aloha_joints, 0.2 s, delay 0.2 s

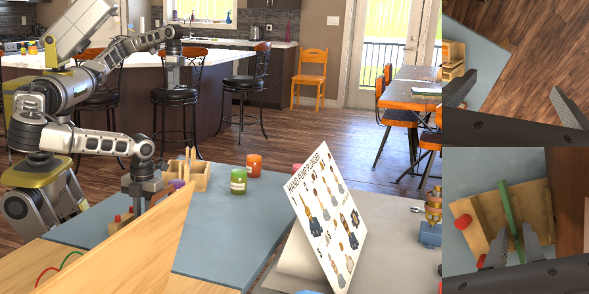R joints 84 69 -99 106 -96 77 -35, 408 -340 46, 0 0 -100, 95 -30 0, 23. L joints -18 108 41 106 113 -105 28, 350 390 304, 0 0 -100, 0 100 0, 110. Torso joints 403. Base. Camera 744 -1573 629, -9 95 -28, 99 11 2
[-0.317, 1.880, 0.710, 1.842, 1.968, -1.836, 0.483, 1.00, 1.469, 1.211, -1.722, 1.846, -1.675, 1.344, -0.612, 0.21, 0.403, 0.000, 0.000, 0.000]

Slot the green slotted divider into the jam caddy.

[-0.317, 1.881, 0.710, 1.842, 1.968, -1.836, 0.483, 1.00, 1.469, 1.211, -1.721, 1.846, -1.674, 1.345, -0.612, 0.14, 0.403, 0.000, 0.000, 0.000]
